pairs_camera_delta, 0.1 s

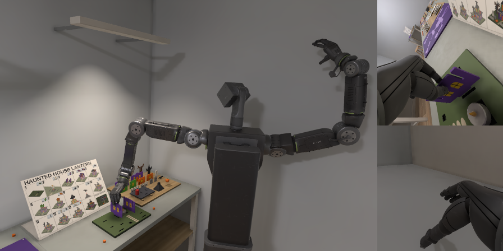R 628 -351 1134, -16 -16 97, -40 -89 -21, 81, tips 13 -10 103, 18 89 104, 3 90 105, -11 90 102, -24 88 86. L -405 443 1311, 11 99 -2, 52 -4 85, 0, tips 13 -34 104, 14 -47 105, 6 -37 56, -8 -34 50, -18 -34 45. Base. Camera 818, 6 -98 -21

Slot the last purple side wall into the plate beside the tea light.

R: position x=+0 y=+0 z=+0 index index_x=+0 index_y=+0 index_z=+0 middle middle_x=+0 middle_y=+0 middle_z=+0 ring ring_x=+0 ring_y=+0 ring_z=+0 little little_x=+0 little_y=+0 little_z=+0 | L: position x=+0 y=+1 z=+2 rotation rx=-0.1 ry=+0.2 rz=-0.7 thumb thumb_x=+1 thumb_y=-6 thumb_z=-2 index index_x=+1 index_y=+5 index_z=-2 middle middle_x=+0 middle_y=+0 middle_z=+1 ring ring_x=+0 ring_y=+0 ring_z=+0 little little_x=+0 little_y=+0 little_z=+0 | base forward=+0 left=+0 turn_left=+0.0
